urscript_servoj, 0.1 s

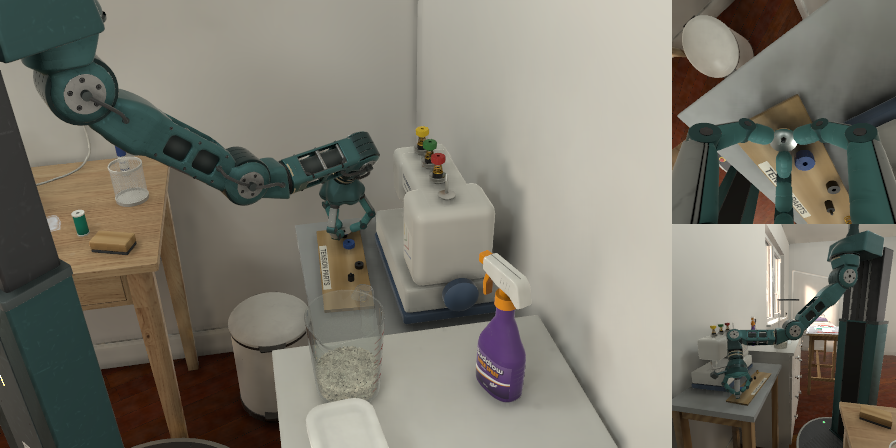R joints 20 40 52 40 -94 87, 578 -103 21, 0 0 -100, -27 -96 0, 25, tips 0 -21 136, 18 10 136, -18 11 136. Torso joints 626. Base. Camera -475 -979 909, 64 55 -53, 62 -78 -5
servoj([0.3428, 0.6936, 0.8992, 0.6982, -1.6319, 1.5270])
rq_move(211)
set_thumb([0.000, -0.021, 0.136])
set_index([0.018, 0.010, 0.136])
set_middle([-0.018, 0.011, 0.136])
set_torso([0.626])
set_base([0.000, 0.000, 0.0000])

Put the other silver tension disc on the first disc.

servoj([0.3427, 0.6934, 0.9027, 0.6983, -1.6347, 1.5294])
rq_move(237)
set_thumb([0.000, -0.015, 0.133])
set_index([0.009, 0.005, 0.131])
set_middle([-0.010, 0.006, 0.131])
